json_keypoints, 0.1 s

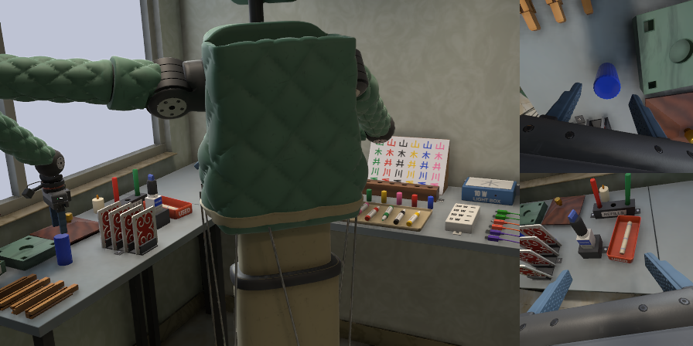R 569 102 231, 37 66 -65, 87 -49 0, 110. L 356 603 127, 0 0 -100, 93 36 0, 72. Base. Camera -1462 374 771, 93 -22 -28, -24 -97 -5
{"right": {"points": [524.3, 22.4, 309.3, 512.2, 133.9, 231.7, 625.2, 70.5, 231.3]}, "left": {"points": [356.5, 603.6, 247.2, 398.9, 619.8, 126.9, 313.4, 586.6, 127.4]}, "base": [0.0, 0.0, 0.000]}

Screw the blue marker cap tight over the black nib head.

{"right": {"points": [524.7, 22.8, 309.1, 512.6, 134.3, 231.5, 625.6, 70.9, 231.0]}, "left": {"points": [357.3, 604.1, 245.1, 399.2, 621.1, 124.9, 314.4, 586.2, 125.4]}, "base": [0.0, 0.0, 0.001]}
